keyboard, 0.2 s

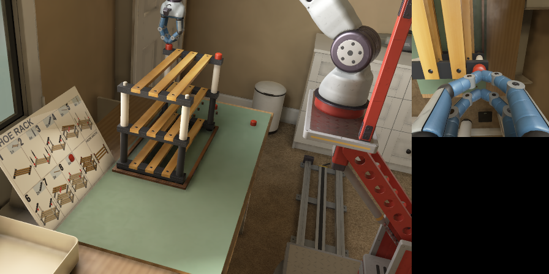R -83 498 1643, -1 100 0, -97 -1 25, 0, tips 18 -2 145, 18 6 145, -18 5 146, -18 -4 146. Base. Camera 855, 5 49 87, 99 -11 0

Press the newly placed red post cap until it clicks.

> r10
